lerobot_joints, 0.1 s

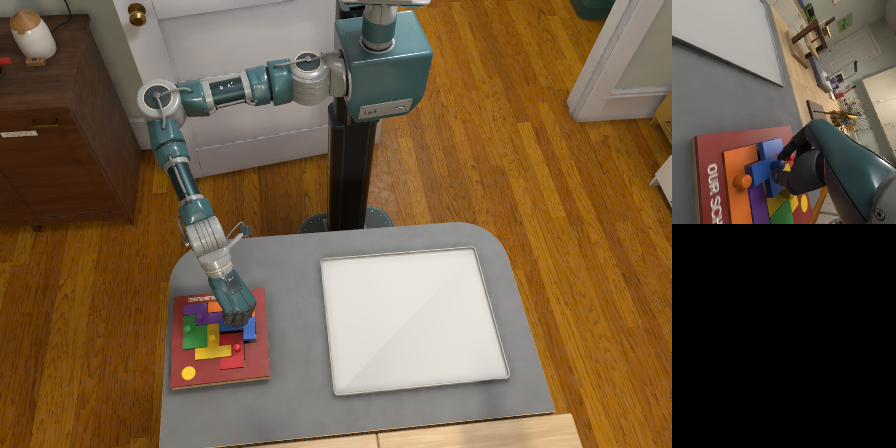R joints 86 90 -103 103 86 -30 -29, 505 -434 68, 24 -24 -94, 81 59 6, 4, tips 15 31 125, 16 57 126, 6 43 69, -10 41 61, -21 40 55. Torso joints 727. Base. Camera 1024 -353 1260, -51 14 -85, 23 97 3
{"j1.pos": 86.4, "j2.pos": 90.5, "j3.pos": -102.7, "j4.pos": 103.1, "j5.pos": 86.2, "j6.pos": -29.8, "j7.pos": -29.1, "grip.pos": 4, "thumb_x.pos": 15.1, "thumb_y.pos": 31.4, "thumb_z.pos": 124.8, "index_x.pos": 15.9, "index_y.pos": 56.9, "index_z.pos": 126.4, "middle_x.pos": 6.0, "middle_y.pos": 43.5, "middle_z.pos": 69.0, "ring_x.pos": -10.2, "ring_y.pos": 41.0, "ring_z.pos": 60.8, "little_x.pos": -21.2, "little_y.pos": 40.2, "little_z.pos": 55.3, "t1.pos": 726.8, "forward.pos": 0.0, "left.pos": 0.0, "turn_left.pos": 0.0}

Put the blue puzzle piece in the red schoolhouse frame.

{"j1.pos": 85.9, "j2.pos": 90.3, "j3.pos": -103.1, "j4.pos": 101.9, "j5.pos": 89.6, "j6.pos": -28.4, "j7.pos": -32.4, "grip.pos": 0, "thumb_x.pos": 15.9, "thumb_y.pos": 37.7, "thumb_z.pos": 123.4, "index_x.pos": 16.8, "index_y.pos": 51.1, "index_z.pos": 124.8, "middle_x.pos": 6.0, "middle_y.pos": 43.4, "middle_z.pos": 69.2, "ring_x.pos": -10.4, "ring_y.pos": 41.3, "ring_z.pos": 60.5, "little_x.pos": -20.6, "little_y.pos": 39.7, "little_z.pos": 55.7, "t1.pos": 726.8, "forward.pos": 0.0, "left.pos": 0.0, "turn_left.pos": 0.0}
